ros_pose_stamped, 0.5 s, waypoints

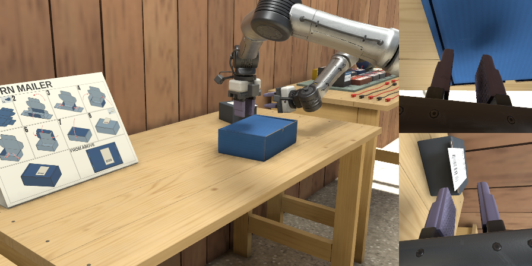R 626 -214 115, 98 -15 -15, 15 -1 99, 30. L 569 118 138, 0 0 -100, -31 -95 0, 30. Camera -43 1379 451, 51 -82 -26, -85 -52 0
right_pose: {position: {x: 0.6258, y: -0.2135, z: 0.1150}, orientation: {x: 0.572, y: 0.497, z: 0.424, w: 0.497}}
right_gripper: {position: 0.0300}
left_pose: {position: {x: 0.5691, y: 0.1175, z: 0.1381}, orientation: {x: 0.988, y: -0.157, z: 0.002, w: 0.001}}
left_gripper: {position: 0.0299}

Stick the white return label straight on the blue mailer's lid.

right_pose: {position: {x: 0.6633, y: -0.2295, z: 0.0793}, orientation: {x: 0.538, y: 0.458, z: 0.460, w: 0.537}}
left_pose: {position: {x: 0.5852, y: 0.1430, z: 0.1370}, orientation: {x: 1.000, y: -0.017, z: 0.002, w: 0.002}}
